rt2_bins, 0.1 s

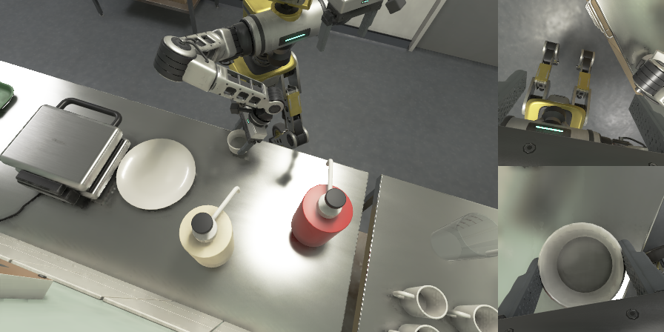R 302 -298 924, -10 -49 -87, -98 19 0, 76. L 340 -34 1277, 0 0 -100, 0 -100 0, 110. Camera 761 -500 1758, -39 21 -90, 44 90 2

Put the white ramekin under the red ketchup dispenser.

0 136 131 129 128 128 143 96 128 128 128 128 128 128 0
